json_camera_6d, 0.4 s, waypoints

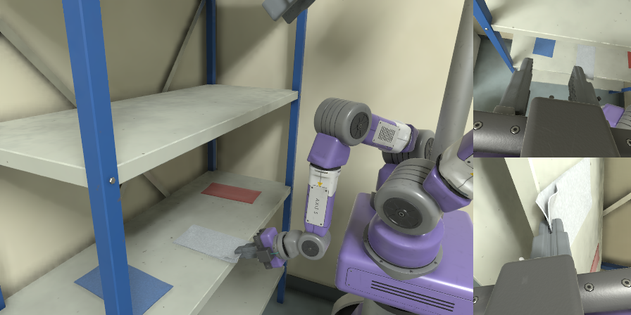R 12 267 923, -80 27 54, -38 -92 -9, 3. L 63 -205 451, -67 51 54, 46 -28 84, 45. Camera 1179, 2 -95 -32
{"right": {"position": [0.012, 0.267, 0.923], "rotation": [-0.471, 0.274, -0.839, -0.377, -0.922, -0.089], "gripper": 0.003}, "left": {"position": [0.063, -0.205, 0.451], "rotation": [-0.584, -0.810, 0.048, 0.461, -0.283, 0.841], "gripper": 0.045}}

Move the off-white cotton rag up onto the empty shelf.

{"right": {"position": [0.010, 0.162, 0.819], "rotation": [-0.511, 0.265, -0.817, -0.457, -0.890, -0.003], "gripper": 0.000}, "left": {"position": [0.063, -0.205, 0.451], "rotation": [-0.585, -0.810, 0.048, 0.460, -0.283, 0.841], "gripper": 0.045}}
